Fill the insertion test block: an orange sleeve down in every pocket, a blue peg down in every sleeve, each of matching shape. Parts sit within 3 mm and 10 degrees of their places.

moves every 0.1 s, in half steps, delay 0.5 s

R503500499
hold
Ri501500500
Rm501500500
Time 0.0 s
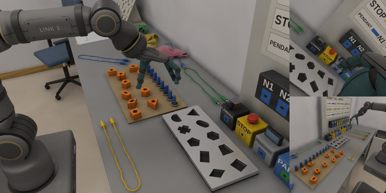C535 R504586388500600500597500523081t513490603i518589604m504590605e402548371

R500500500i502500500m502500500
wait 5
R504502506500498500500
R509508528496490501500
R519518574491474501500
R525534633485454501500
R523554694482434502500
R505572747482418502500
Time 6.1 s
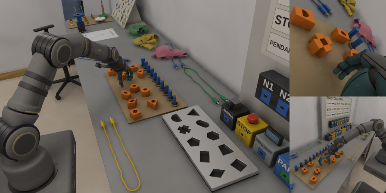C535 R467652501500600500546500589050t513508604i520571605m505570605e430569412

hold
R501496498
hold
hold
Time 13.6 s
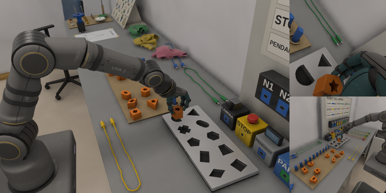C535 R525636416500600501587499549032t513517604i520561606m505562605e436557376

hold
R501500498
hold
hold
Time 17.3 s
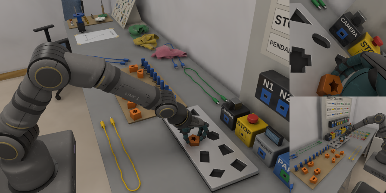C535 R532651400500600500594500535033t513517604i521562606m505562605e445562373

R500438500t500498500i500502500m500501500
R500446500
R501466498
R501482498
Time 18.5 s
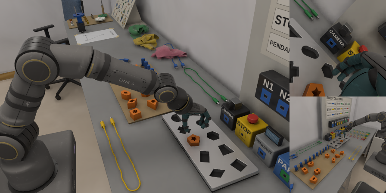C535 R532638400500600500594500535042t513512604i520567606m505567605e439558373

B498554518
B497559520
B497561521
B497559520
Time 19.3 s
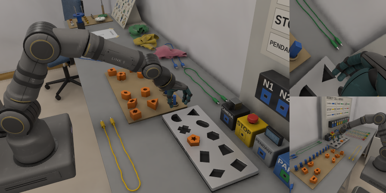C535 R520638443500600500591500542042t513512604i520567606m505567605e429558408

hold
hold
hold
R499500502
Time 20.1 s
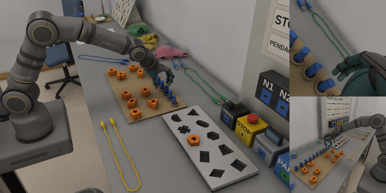C535 R510638469500600500588500547042t513512604i520567606m505567605e421558430

R457504588500454500500t500502500
R443504612500440500500i500499500
R434504632500430500500
R430504639500426500500
R428504643502424501500
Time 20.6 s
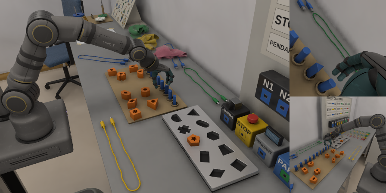C535 R509638471500600500587500549041t513513604i520566606m505566605e421559430

R427504645502424501500
R427504645502424501500
R427504645502424501500
R429504641502426501500
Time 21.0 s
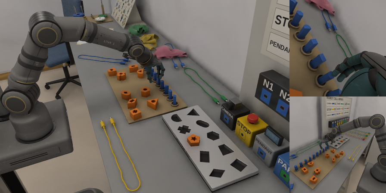C535 R500639489500600499566500576038t513514604i520564606m505565605e424561431

R432504636502428501500
R441504613500440500500
R454504586500454500500
R472502553502472501500
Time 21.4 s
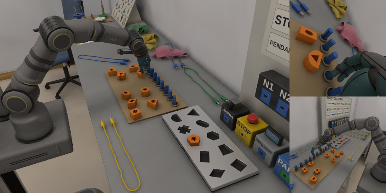C535 R488639514500600500527500596038t513514604i520564606m505565605e431568437

hold
hold
hold
hold
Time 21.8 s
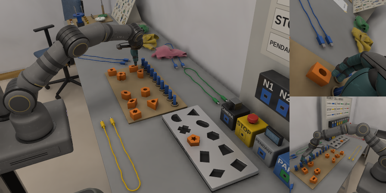C535 R477640535500600499488501599038t513514604i520564606m505565605e436580450

R500522500501500498500
R502546501
R502560501
R502558501
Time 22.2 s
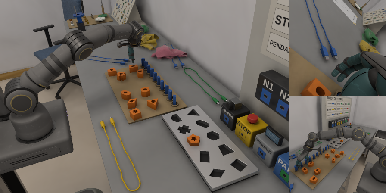C535 R474641540500600500479500598038t513514604i520564606m505565605e436583453

R500540500
hold
hold
hold
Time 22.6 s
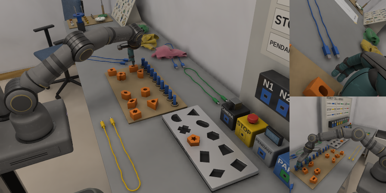C535 R474646540500600500479500598038t513514604i520564606m505565605e437585453

hold
Rt500502500i500496500m500497500
Rt500505500i500494500m500495500
Ri500494500m500495500
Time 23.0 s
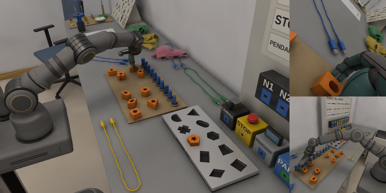C535 R474651541500600500479500598038t513514604i520564606m505565605e438587453

Rt500504500i500494500m500495500
Rt500504500i500493500m500495500
Rt500501500i500498500m500495500
Rt500499500m500494500
Rt500506499i499495499m500498499
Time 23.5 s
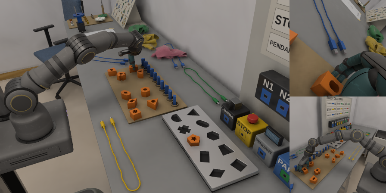C535 R474652541500600500479500598030t513518605i520559606m505561605e438587453

Rt501515496i499491497m500496497
Rt502524493i498488496m500493496
Rt502524493i498488496m500491496
hold
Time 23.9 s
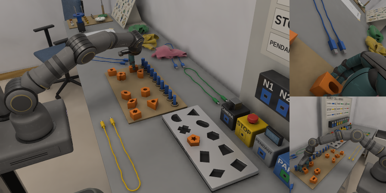C535 R474651541500600500479500598026t513517605i521556606m505556606e438587453

hold
Rt503522493
hold
hold
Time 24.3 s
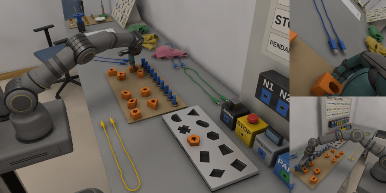C535 R474652541500600500479500598023t512520604i520555605m506556605e438587453

R501472498
R503442495
R508408479500506500500
R516396457500514500500
R533420418500528500500
R548456383500542500500
R557486359499550502500
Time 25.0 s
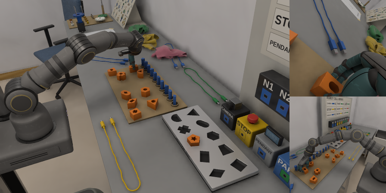C535 R474650541500600500479500598023t512520604i520555606m506556605e438585453

R562498350499554502500
R562500345499556502500
R562502345499556502500
R562502345499556502500
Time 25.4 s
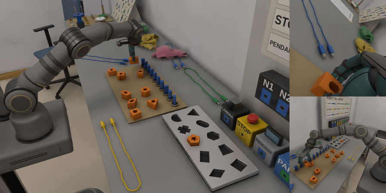C535 R478635532501600500489500599023t512520604i520555606m506556605e435574444

R563502348499556502500
R563502348498556499500
R563502346498556499500
R563502346500554500500
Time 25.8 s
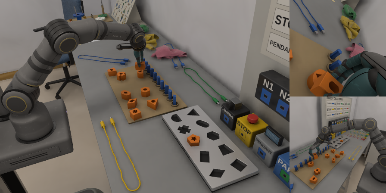C535 R488634508500600501520499598023t512520604i520555606m506556605e429564430

R563502346500554500500
R562502345499556502500
R561502347499556502500
R563502348500556500500
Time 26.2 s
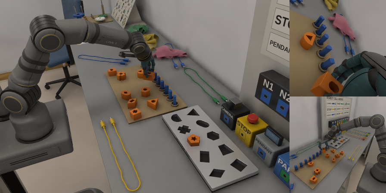C535 R498635483500600500550500586023t512520604i520555606m506556605e423560423

R563502348500556500500
R563502348498556499500
R563502348498556499500t504522493i498487496m499491497
R563502348498556499500
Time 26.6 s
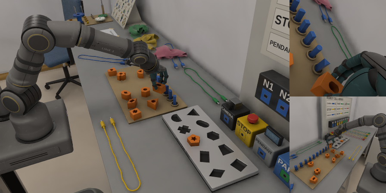C535 R509635457500600501575500566023t512520604i520555606m506556605e421559418

R563502346500556500500
R563502346500556500500
R563502348500554500500
R561508352498554499500
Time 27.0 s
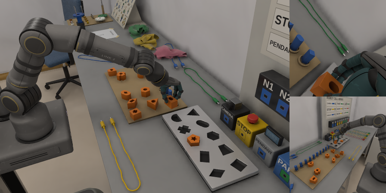C535 R519636432499600501592500539023t512520604i520555606m506556605e424561415

R557516363498550499500
R542534400498538499500
R524550441498522499500
R512542475
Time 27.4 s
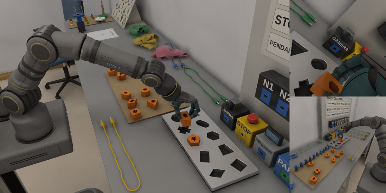C535 R530636407499600502600501508023t514520604i520555606m505556605e431568412

R504526491
hold
hold
hold
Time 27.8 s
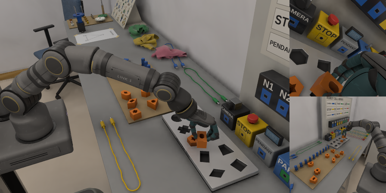C535 R538640386499600502598501482023t514520604i520555606m505556605e439578409

Rt501522493
hold
hold
R498498504
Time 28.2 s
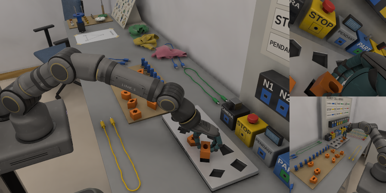C535 R539644384500600501598500479023t514520604i520555606m505556605e440580409

hold
hold
hold
hold
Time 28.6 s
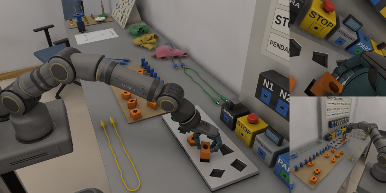C535 R539644384500600501598500480023t513520604i520555606m505556605e440580409

R500502500
R502506501501500498500
R502510501
R502512501
R500512500
R500512500
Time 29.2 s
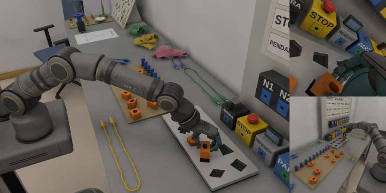C535 R539644384500600501598500480023t513520604i520555606m505556605e440580409

R500512500
R500512500
R500512500
R500512500
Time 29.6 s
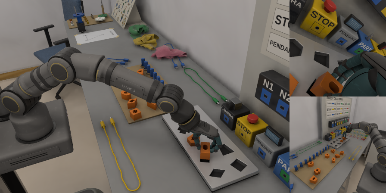C535 R539646384501600501598500480023t513520604i520555606m505556605e440580409

R500512500
R500512500
R500512500
R500512500
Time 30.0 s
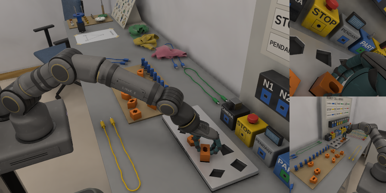C535 R539648384501600501598500480023t513520604i520555606m505556605e440581409

R499510502
hold
hold
hold
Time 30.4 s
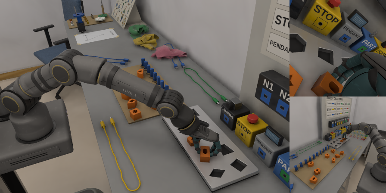C535 R539650384501600501598500480023t513520604i520555606m505556605e441582409

R500500500t501511497i499493498m500496498
Rt501500500i500499500m500499500
R500498500t500499500i500501500m500501500
R500494500t500499500i500502500m500502500
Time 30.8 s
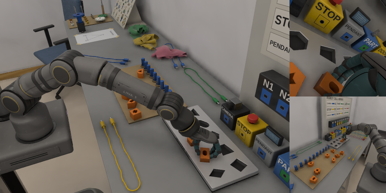C535 R539652384501600501598499480024t512519604i520556606m505557605e441582408

R500478500t500499500i500502500m500502500
R498456504t500498500i500503500m500503500
R489434519501496498500t500493500i500509500m500508500
R475422541501490498500t500488500i500514499m500513500
R455440578500482500500t500490500
R438466610499476502500t500494500
R426488631499472502500i500502500
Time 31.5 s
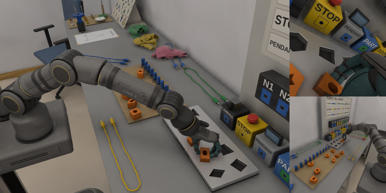C535 R539649384501600501598500480029t512517604i520558606m505559605e440581409

R420498637499470502500
R418502641500470500500
R418502641500470500500
R418502641499470502500
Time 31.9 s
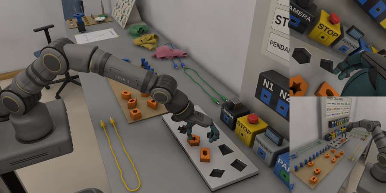C535 R533639395501600501599499488052t512507604i520572605m505571605e433570413

R418502641499470502500
R418502641501470503500
R418502641501470503500
R419502639501470503500
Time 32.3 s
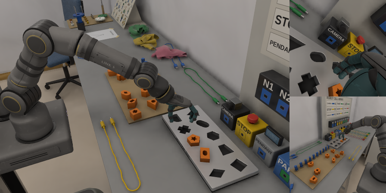C535 R520639418502600501600498504053t512506604i520572605m505572605e422559419

R419502639499468502500
R419502639500470500500
R419502639500470500500
R419502639500470500500
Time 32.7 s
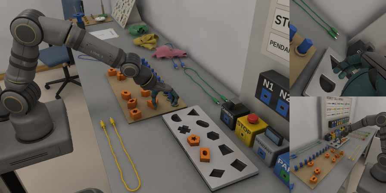C535 R506639441501600501598499521053t512506604i520572605m505572605e413554424

R419502639500470500500
R419502639501470503500
R419502639501470503500
R421502640501470503500
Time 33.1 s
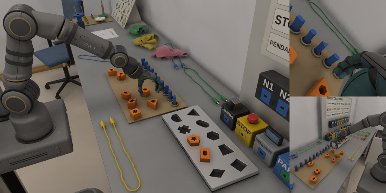C535 R493639464501600500593499538053t512506604i520572605m505572605e406552429

R421502640500470500500
R420500637500470500500
R423502632500472500500
R435502611500476500500
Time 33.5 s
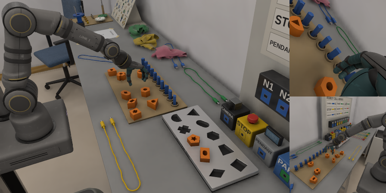C535 R479640487500600500585500553053t512506604i520572605m505572605e404551434

R449502586502480501500
R470500552
R485498526
hold
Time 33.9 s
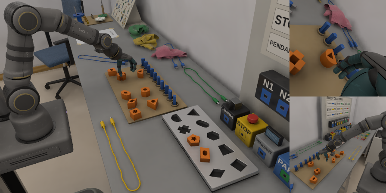C535 R466640510500600500574500567053t512506604i520572605m505572605e404553441

hold
hold
hold
hold
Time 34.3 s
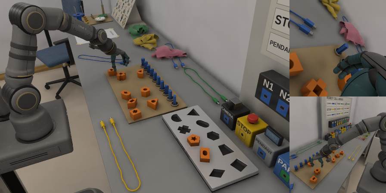C535 R460640522500600500568500573053t512506604i520572605m505572605e405554445

R502500496
hold
R503500495
R502498496
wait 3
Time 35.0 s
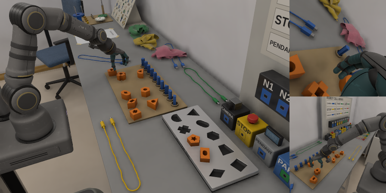C535 R460640522500600501568500573053t512506604i520572605m505572605e405554445

R502524501498500499500
R502548501
R500564500
R501560498
R501542498
hold
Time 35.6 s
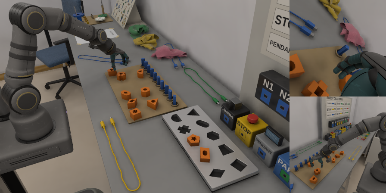C535 R460640521500600501568500573053t512506604i520572605m505572605e405554445

hold
hold
hold
Rt500503500i500497500m500497500
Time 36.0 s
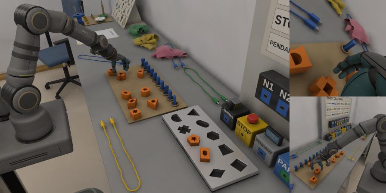C535 R460650522500600500568500573053t512506604i520572605m505572605e407557450

Rt500505500i500495500m500495500
Rt500505500i500495500
Rt500505500i500495500m500495500
Rt500504500i500495500m500495500
Rt500504500i500495500m500495500
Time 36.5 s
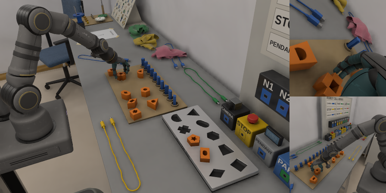C535 R460652522500600500568500573053t512506604i520572605m505572605e407557450

Rt500503500i500499500m500499500
Rt501512499i499496500m500496499
Rt502520496i499492498m500492497
Rt502522495i499490498m500490497
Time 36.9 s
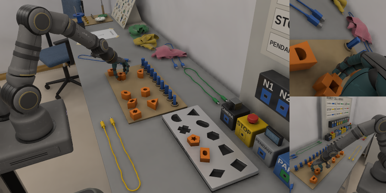C535 R460652522500600500568500573042t512511605i520566605m505566605e407557450

Rt502523495i499487498m500488497
hold
Rt501522495
Ri499488498
hold
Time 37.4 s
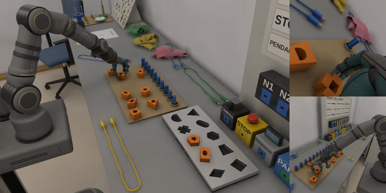C535 R460652522500600500568500573039t513513605i520565605m505565605e407557450

hold
R501472498
R503444495
R511410483500504500500
R522398464500512500500
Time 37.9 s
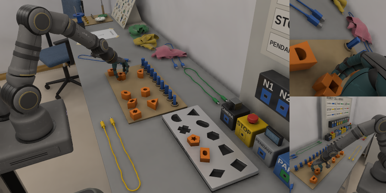C535 R460652522500600500568500573038t513513605i520564606m506564605e407557450

R545420431500524500500
R565456398500534500500
R581486375500542500500
R585498366500546500500
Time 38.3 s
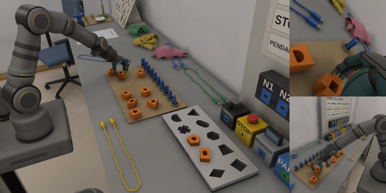C535 R460646521500600500568500573038t512513605i520564606m506564605e405555447

R586502364500546500500
R586502364500546500500
R586502364500546500500
R587502362500548500500
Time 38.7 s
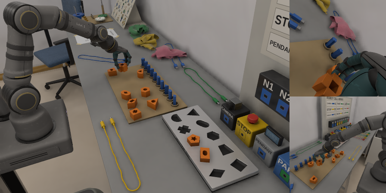C535 R467635510500600500578500563038t512513605i520564606m506564605e402552439

R587504362500548500500
R587504362500546500500
R587502362498546499500
R587502362498546499500
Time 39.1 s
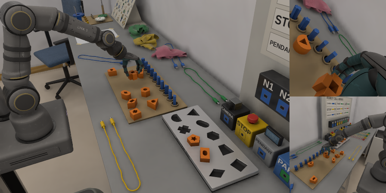C535 R482635488500600500592500540038t512513605i520564606m506564605e402551435

R589502363498546499500
R586504364500546500500
R586504364500546500500
R586504364500546500500
